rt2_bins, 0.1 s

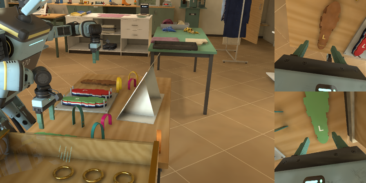R 389 -429 78, 0 1 -100, -13 -99 -1, 76. L 404 348 158, -1 -1 -100, 1 -100 1, 76. Base. Camera 902 -1458 636, -11 93 -35, 99 12 2

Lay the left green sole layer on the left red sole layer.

0 131 127 128 128 128 128 79 128 128 128 128 128 128 79 128 128 128
